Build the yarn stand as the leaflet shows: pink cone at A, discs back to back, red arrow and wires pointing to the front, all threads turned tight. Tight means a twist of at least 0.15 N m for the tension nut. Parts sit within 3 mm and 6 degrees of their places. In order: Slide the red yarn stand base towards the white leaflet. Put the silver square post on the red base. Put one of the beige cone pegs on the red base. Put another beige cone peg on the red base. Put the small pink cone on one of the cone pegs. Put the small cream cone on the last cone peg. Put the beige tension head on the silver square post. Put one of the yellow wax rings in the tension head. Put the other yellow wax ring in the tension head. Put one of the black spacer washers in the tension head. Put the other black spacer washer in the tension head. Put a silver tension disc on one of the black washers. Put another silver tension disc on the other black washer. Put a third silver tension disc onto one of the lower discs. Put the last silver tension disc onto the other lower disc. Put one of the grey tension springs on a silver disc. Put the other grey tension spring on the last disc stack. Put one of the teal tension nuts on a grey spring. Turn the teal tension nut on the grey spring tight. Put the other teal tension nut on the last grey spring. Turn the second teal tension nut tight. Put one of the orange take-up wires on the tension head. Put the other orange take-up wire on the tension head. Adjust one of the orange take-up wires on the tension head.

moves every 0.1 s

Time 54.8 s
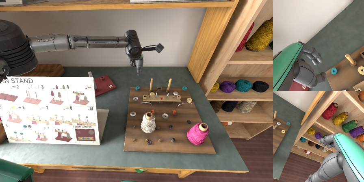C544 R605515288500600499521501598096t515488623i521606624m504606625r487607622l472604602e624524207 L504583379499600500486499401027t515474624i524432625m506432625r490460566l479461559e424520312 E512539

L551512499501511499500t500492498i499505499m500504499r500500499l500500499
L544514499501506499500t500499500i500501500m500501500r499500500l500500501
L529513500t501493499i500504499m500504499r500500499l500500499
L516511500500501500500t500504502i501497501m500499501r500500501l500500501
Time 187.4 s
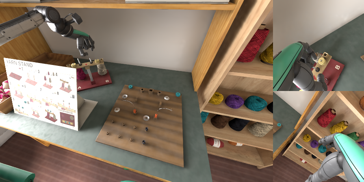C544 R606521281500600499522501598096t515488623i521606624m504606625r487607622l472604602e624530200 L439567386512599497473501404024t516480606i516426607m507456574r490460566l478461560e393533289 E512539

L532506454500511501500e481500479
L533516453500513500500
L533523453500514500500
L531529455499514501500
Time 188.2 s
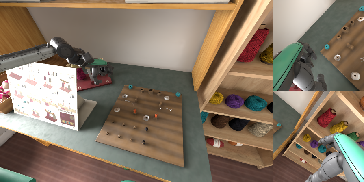C544 R606521281500600499522501598096t515488623i521606624m504606625r487607622l472604602e624529199 L462588351508600495440501420024t516480606i516426607m507456574r490460566l478461560e382537276 E512539

L522547468500512501500
L519550473500511501500
L516553477500510500500e504509505
L512554483500507500500e505509507
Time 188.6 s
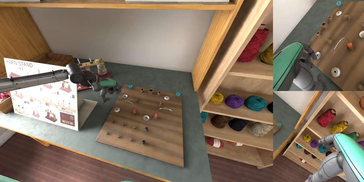C544 R606521281500600500522500598096t515488623i521606624m504606625r487607622l472604602e624530200 L469608341506600494429500430024t516480606i516426607m507456574r490460566l478461560e383541276 E512539

L508551488500504500500e507510509
L505542493500502500500
L502528497
L500515499
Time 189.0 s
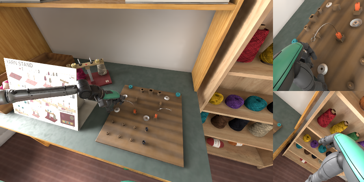C544 R606521281500600499522501598096t515488623i521606624m504606625r487607622l472604602e625530200 L471624338506600494427500431024t516480606i516426607m507456574r490460566l478461560e385545279 E512539

hold
hold
hold
hold
L500503500
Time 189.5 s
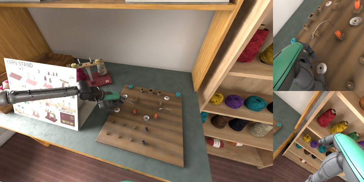C544 R606521281500600499522501598096t515488623i521606624m504606625r487607622l472604602e625530200 L471624338506600494427500431024t516480606i516426607m507456574r490460566l478461560e385545280 E512539

L500507500499500500500
L500509500
L499509500
hold
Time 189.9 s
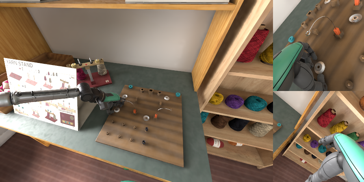C544 R606521281500600499522501598096t515488623i521606624m504606625r487607622l472604602e625530200 L471628338506600493427499431024t516480606i516426607m507456574r490460566l478461560e386546280 E512539

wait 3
L500500500
L500501500
L500502500
Lt500498500i500503500
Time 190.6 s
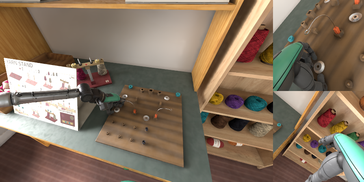C544 R606521281500600499522501598096t515488623i521606624m504606625r487607622l472604602e625530200 L471628338506600493427500431024t516480606i516426607m507456574r490460566l478461560e386546280 E512539

Lt501496500i501505501
hold
Li501505500
L500502499t500497500i500505500
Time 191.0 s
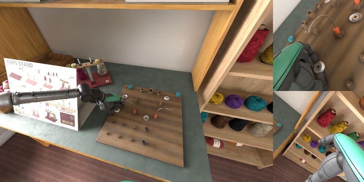C544 R606521281500600499522501598096t515488623i521606624m504606625r487607622l472604602e625530200 L471628338506600494427500431019t517477606i517429608m507456574r490460566l478461560e386547281 E512539

Li500505500
L500501499t500497500i500505500
Lt501497500i501505500
Lt500500499i500501500
Lt500497499i500503499m500500499r500500498l500500498
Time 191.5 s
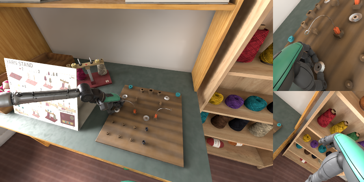C544 R606521281500600499522501598096t515488623i521606624m504606625r487607622l472604602e625530200 L471628338506600494427500431015t517476607i518434608m507456574r490460566l478461560e386547281 E512539

Li500503498m500500497r500500497l501500497
Lt500496499i501504499
L500501500m500500497r500500497l501499497
Li501505498m500500497r500500497
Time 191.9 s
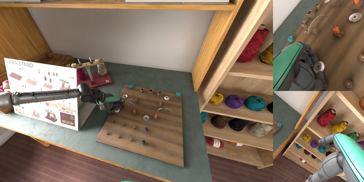C544 R606521281500600499522501598096t515488623i521606624m504606625r487607622l472604602e625530200 L471628338506600494427500431015t517475607i517433608m507456571r490460563l479461556e386547281 E512539

hold
Lm500500497r500500497l500500498
L500498500
L500494500m500500497r500499498l500499498
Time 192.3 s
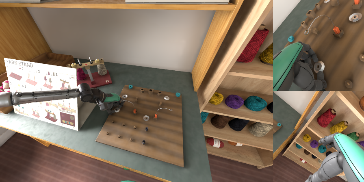C544 R606521281500600499522501598096t515488623i521606624m504606625r487607622l472604602e625530200 L471628338506600493427500431015t517475607i517433608m507456567r490460560l479460554e386546281 E512539

L500486501
L500476501m500499498r500499499
L499465501500499500500t500499499i500504499m500499500
L498455502500498500500m500500501r500499501l500500501
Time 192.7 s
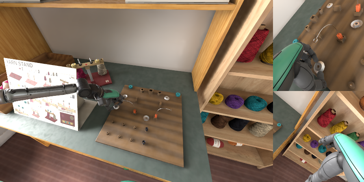C544 R606521281500600499522501598096t515488623i521606624m504606625r487607622l472604602e625530200 L471619338506600494427500431015t517475607i517433608m507455565r490459558l479459553e385544278 E512539

L495447505500495500500m500501502r500500501
L493444507500493500500m500501502
L490444509500491500500t500498498
L487446512500490500500i501504498
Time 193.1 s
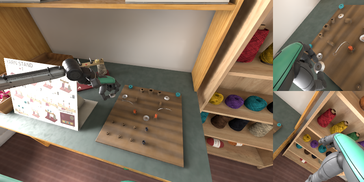C544 R606521281500600499522501598096t515488623i521606624m504606625r487607622l472604602e625530200 L469601340506600495433500426015t517475607i517434608m507456567r490459559l478459554e382540274 E512539

L484448515499488500500t500497498i501505498m500500499
L480450519499487500500m500499498r499499499l500500499
L476453523500486500500
L473457526500485500500e501489503
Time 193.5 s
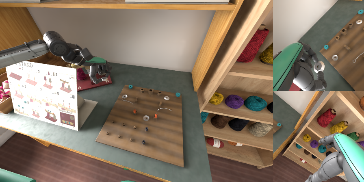C544 R606521281500600499522501598096t515488623i521606624m504606625r487607622l472604602e625530200 L462580347507600495446500416015t517475607i517433608m507456566r490458559l478459553e381536273 E512539

L469462530500485500500r500500499
L467467532500485501500t500498499i501504498
L464474535500485501500t500499499m500500501r500500501l501500501
L462479536500485500500m500501502
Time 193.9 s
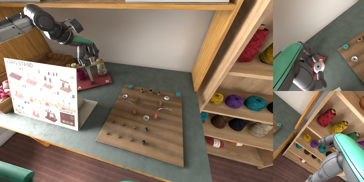C544 R606521281500600499522501598096t515488623i521606624m504606625r487607622l472604602e624530200 L448565361508600497467500406015t517475607i518433608m507455565r490458558l478459553e382533275 E512539

L460484538500486500500t499499499
L459489539500487501500
L459495539500488501500t499498499i500505498
L460502539501489500500t500497499m500500499
